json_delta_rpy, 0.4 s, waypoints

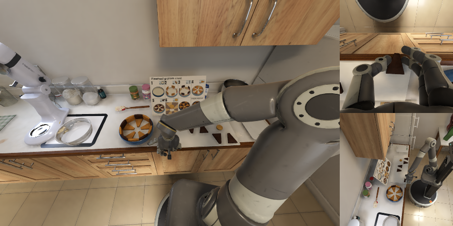R 325 236 30, 8 2 -100, -19 98 0, 25, tips 0 -25 176, 30 21 178, 0 23 178, -30 121 161. Base. Head 11 47. Camera 18 171 694, 67 13 -73, 18 -98 0

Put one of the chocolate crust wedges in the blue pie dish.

{"arm": {"position": {"x": 0.1, "y": 0.1, "z": 1.8}, "grip": 0.04, "thumb": {"thumb_x": 0.0, "thumb_y": 10.2, "thumb_z": -3.4}, "index": {"index_x": 0.0, "index_y": -7.2, "index_z": -2.5}, "middle": {"middle_x": 0.0, "middle_y": -10.0, "middle_z": -2.8}, "ring": {"ring_x": 0.0, "ring_y": -10.0, "ring_z": 7.7}}, "head": {"pan": -0.1, "tilt": 0.0}}
